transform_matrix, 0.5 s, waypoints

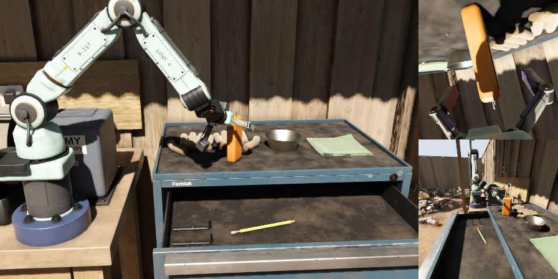R 181 -449 1062, 75 -44 -50, 50 86 0, 92. Camera -802 -338 1371, 94 -4 -33, -5 -100 -1
matrix: -0.430 0.503 0.750 0.181 0.250 0.864 -0.437 -0.449 -0.867 -0.001 -0.498 1.062; gripper: 0.092

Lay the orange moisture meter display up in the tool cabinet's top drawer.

matrix: -0.379 0.668 0.641 0.185 0.354 0.744 -0.566 -0.448 -0.855 0.012 -0.518 1.059
